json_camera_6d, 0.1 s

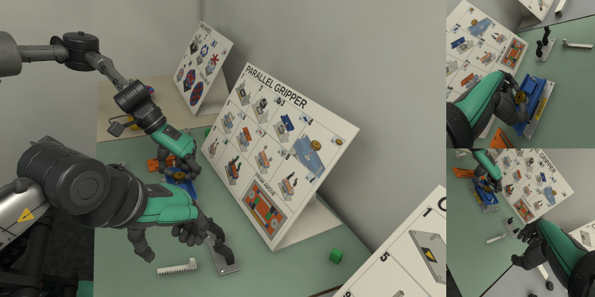R -88 140 445, -2 84 55, 66 -40 64, 40, tips 15 19 124, 21 74 126, 4 74 125, -12 75 122, -28 77 109. L -105 73 728, 0 84 54, -96 -16 25, 16, tips 17 -25 107, 17 -68 108, 6 -44 68, -10 -41 60, -21 -41 54. Base. Camera 1342, 2 -84 -55
{"right": {"position": [-0.088, 0.140, 0.445], "rotation": [-0.751, -0.375, 0.544, 0.660, -0.399, 0.636], "gripper": 0.040, "thumb": [0.015, 0.019, 0.124], "index": [0.021, 0.074, 0.126], "middle": [0.004, 0.074, 0.125], "ring": [-0.012, 0.075, 0.122], "little": [-0.028, 0.077, 0.109]}, "left": {"position": [-0.105, 0.073, 0.728], "rotation": [-0.291, 0.518, -0.804, -0.957, -0.156, 0.246], "gripper": 0.016, "thumb": [0.017, -0.025, 0.107], "index": [0.017, -0.068, 0.108], "middle": [0.006, -0.044, 0.068], "ring": [-0.010, -0.041, 0.060], "little": [-0.021, -0.041, 0.054]}, "base": [0.000, 0.000, 0.000]}

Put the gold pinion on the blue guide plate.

{"right": {"position": [-0.088, 0.140, 0.445], "rotation": [-0.751, -0.375, 0.544, 0.660, -0.399, 0.636], "gripper": 0.041, "thumb": [0.015, 0.019, 0.124], "index": [0.021, 0.074, 0.126], "middle": [0.004, 0.074, 0.125], "ring": [-0.012, 0.075, 0.122], "little": [-0.028, 0.077, 0.109]}, "left": {"position": [-0.107, 0.076, 0.732], "rotation": [-0.300, 0.546, -0.782, -0.954, -0.151, 0.260], "gripper": 0.014, "thumb": [0.017, -0.026, 0.105], "index": [0.018, -0.064, 0.107], "middle": [0.006, -0.043, 0.068], "ring": [-0.010, -0.041, 0.060], "little": [-0.021, -0.041, 0.054]}, "base": [0.000, 0.000, 0.000]}
